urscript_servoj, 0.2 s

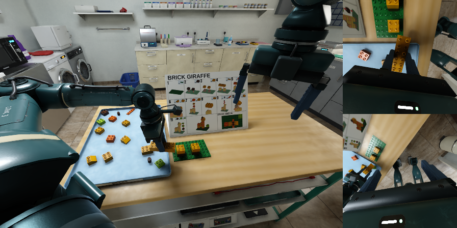R joints 121 10 -95 77 120 -97 68, 444 7 316, 0 0 -100, 0 -100 0, 110. L joints 90 75 -94 128 89 -75 -9, 367 257 94, 10 -19 -98, -88 -47 0, 30. Torso joints 382. Base. Camera 103 47 485, 68 43 -59, 54 -84 0
servoj([2.1188, 0.1673, -1.6621, 1.3390, 2.0959, -1.6978, 1.1798]) # right
rq_move(0) # right
servoj([1.5699, 1.3061, -1.6407, 2.2320, 1.5614, -1.3049, -0.1603]) # left
rq_move(184) # left
set_torso([0.382])
set_base([0.000, 0.000, 0.0000])

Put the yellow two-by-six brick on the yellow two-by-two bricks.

servoj([2.1194, 0.1673, -1.6614, 1.3367, 2.0971, -1.6996, 1.1790]) # right
servoj([1.5894, 1.1261, -1.6598, 2.1239, 1.5295, -1.2879, 0.0482]) # left
rq_move(255) # left
set_torso([0.380])
